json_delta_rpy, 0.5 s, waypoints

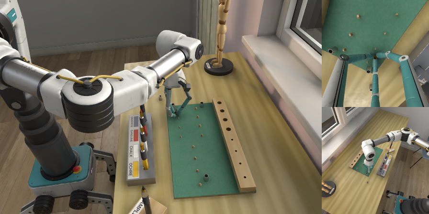R 590 -136 764, 0 0 -100, -100 7 0, 6, tips 0 -10 199, 7 5 199, -8 5 199. Base. Camera 499 -843 1411, 4 76 -65, 99 -12 -8

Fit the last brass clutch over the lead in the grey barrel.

{"arm": {"position": {"x": -6.6, "y": -1.6, "z": 59.2}, "grip": 0.00, "thumb": {"thumb_x": 0.0, "thumb_y": 6.0, "thumb_z": -2.0}, "index": {"index_x": -5.9, "index_y": -4.3, "index_z": -2.6}, "middle": {"middle_x": 5.7, "middle_y": -4.3, "middle_z": -3.1}}}
